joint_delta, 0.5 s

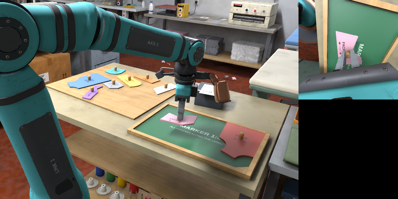R joints 26 -18 124 1 74 52, 420 -171 884, 1 1 -100, 98 21 1, 14. Camera -429 -352 1322, 86 30 -41, 35 -94 5

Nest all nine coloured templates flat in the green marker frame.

R730538471490494356486
